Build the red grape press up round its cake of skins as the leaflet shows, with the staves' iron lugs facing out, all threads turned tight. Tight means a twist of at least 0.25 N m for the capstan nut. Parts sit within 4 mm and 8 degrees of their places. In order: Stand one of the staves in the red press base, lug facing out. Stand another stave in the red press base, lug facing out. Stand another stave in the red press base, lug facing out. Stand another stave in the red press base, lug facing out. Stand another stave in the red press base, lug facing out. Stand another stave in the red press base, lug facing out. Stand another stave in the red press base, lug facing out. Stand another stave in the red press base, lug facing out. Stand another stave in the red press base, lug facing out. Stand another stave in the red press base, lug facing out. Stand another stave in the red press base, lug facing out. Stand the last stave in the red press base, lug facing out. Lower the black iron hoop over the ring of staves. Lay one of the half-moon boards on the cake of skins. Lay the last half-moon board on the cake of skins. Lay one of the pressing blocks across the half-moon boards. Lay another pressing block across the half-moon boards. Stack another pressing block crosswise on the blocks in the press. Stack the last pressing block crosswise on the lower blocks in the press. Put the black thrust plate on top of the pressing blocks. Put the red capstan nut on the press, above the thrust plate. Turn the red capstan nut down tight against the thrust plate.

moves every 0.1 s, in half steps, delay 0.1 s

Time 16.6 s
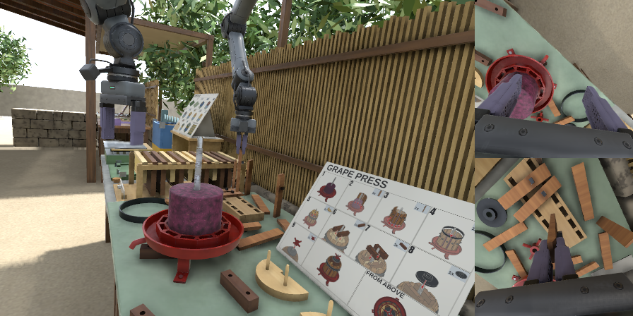C510 R508539511500600500600500509011e490412564 L437522410500600500415500552094e465421349

R453486409500426500500e440532449
R453486409500426500500e437532441
R453486407500428500500e434532431
R453488407500430500500
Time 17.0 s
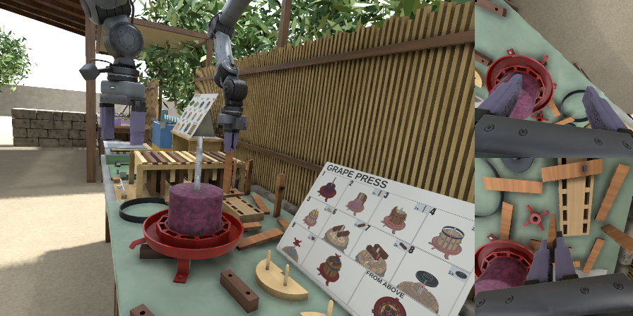C510 R498536491500600500579500562011e477419553 L437522410500600500415500552094e465421349

R455488409500432500500
R455488409500436500500
R457492409502440500500
R465504406502446500500e452518395
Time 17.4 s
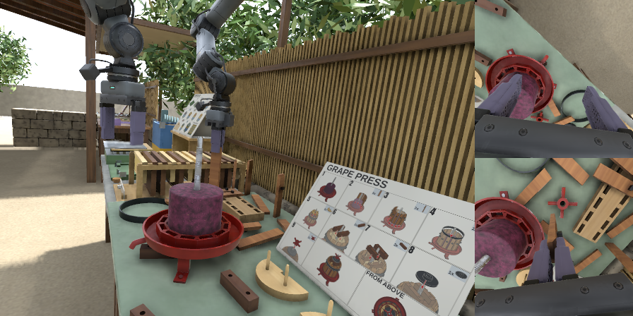C510 R488533471500600500537501593011e463425535 L437522410500600500415500552094e465421349

R475514410500456500500e464518398
R485518431500476500500
R495516456
R500510480
